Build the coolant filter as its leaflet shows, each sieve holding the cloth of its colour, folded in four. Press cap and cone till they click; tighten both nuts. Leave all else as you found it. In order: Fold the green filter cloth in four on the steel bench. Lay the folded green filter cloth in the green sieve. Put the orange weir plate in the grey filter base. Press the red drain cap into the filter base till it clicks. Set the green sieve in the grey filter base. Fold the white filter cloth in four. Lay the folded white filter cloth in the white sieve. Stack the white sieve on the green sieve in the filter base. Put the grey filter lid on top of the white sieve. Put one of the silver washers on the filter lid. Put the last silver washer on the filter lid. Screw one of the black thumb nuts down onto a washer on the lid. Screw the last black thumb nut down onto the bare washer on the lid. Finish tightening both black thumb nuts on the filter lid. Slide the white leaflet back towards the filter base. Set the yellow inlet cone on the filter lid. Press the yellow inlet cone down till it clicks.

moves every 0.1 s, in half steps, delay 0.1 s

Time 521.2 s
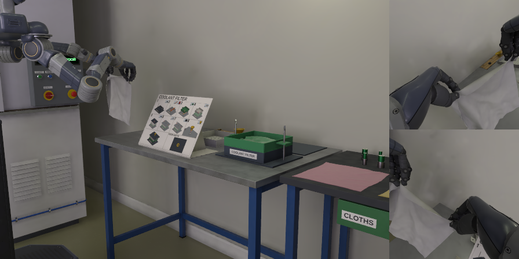C510 R405514754505588548556458571000t513543624i522547625m503549626r487547622l473549609e384521643 L372508789542590515422544455000t514461624i522449626m509446627r487453622l472451609e261464809

R493482484487496482500 L490510487499498502500
R495488491492498488500 L493506492
R497496495
hold
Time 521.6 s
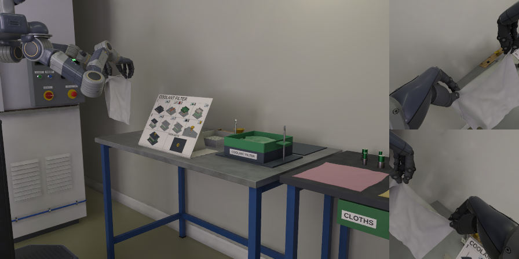C510 R404510751515590540549458576000t513543624i522547625m503549626r487547622l473549609e387516643 L371510787541590514422542454000t514461624i522449626m509446627r487453622l472451609e262465809

hold
hold
hold
hold
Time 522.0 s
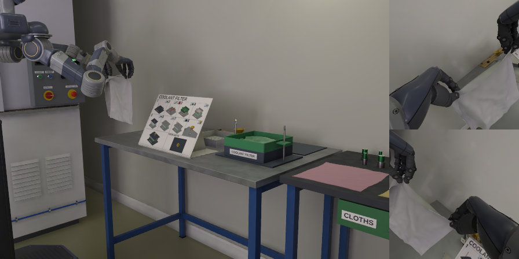C510 R404510751515590540549458577000t513543624i522547625m503549626r487547622l473549609e387516643 L371511787541590514422542454000t514461624i522449626m509446627r487453622l472451609e262466809

hold
hold
hold
hold
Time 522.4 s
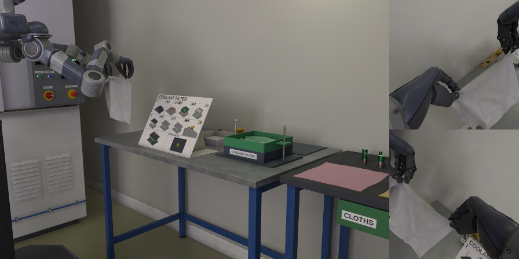C510 R404510751515590540549458577000t513543624i522547625m503549626r487547622l473549609e387516643 L371511787541590514422542454000t514461624i522449626m509446627r487453622l472451609e262466809

hold
hold
hold
hold
